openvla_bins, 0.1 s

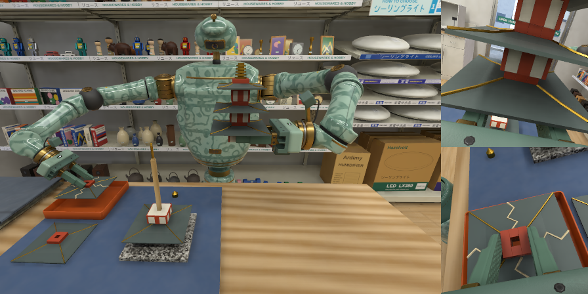R -460 115 708, 75 62 23, -2 36 -93, 33. L 46 -29 474, -100 -1 3, 3 -37 93, 45. Base. Camera 459, 0 -93 -36

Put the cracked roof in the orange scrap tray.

128 129 129 128 128 128 53 128 128 128 128 128 128 82 128 128 128
